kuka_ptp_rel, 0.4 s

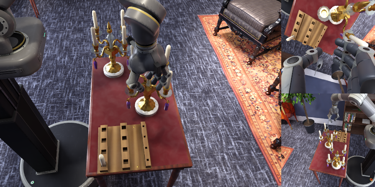R joints -22 45 -68 107 -104 -76 111, 542 -219 363, 9 7 -99, 92 38 11, 30, tips 0 -28 176, 30 26 178, 0 26 178, -30 26 178. Torso joints 970. Base. Camera 421 -699 917, 12 62 -78, 98 -17 2

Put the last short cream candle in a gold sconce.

PTP_REL {A1 8.37, A2 3.50, A3 2.72, A4 9.14, A5 4.60, A6 8.30, A7 -20.04}
